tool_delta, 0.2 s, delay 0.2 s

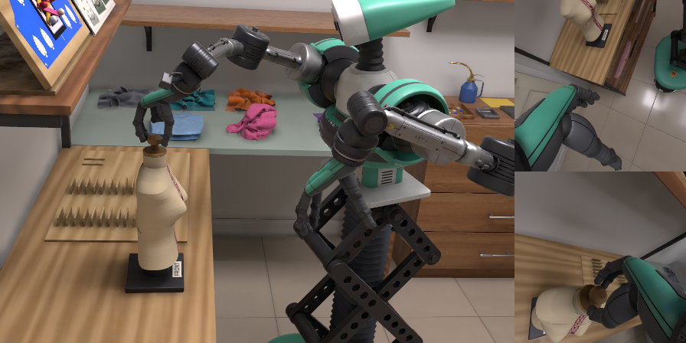R -201 542 1356, -1 100 -1, -89 -1 46, 37, tips 15 20 124, 24 73 125, 6 72 125, -10 40 59, -22 40 54. L 181 548 1010, 31 93 -18, 80 -36 -48, 96, tips 15 12 123, 21 -106 124, 4 -106 125, -13 -107 122, -28 -104 102. Base. Camera 910, 2 41 91, 100 -6 0

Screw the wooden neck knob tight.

R501500499500499461501t500499500i500500500m500500500r500500504l501499505 L500500500 B500500500
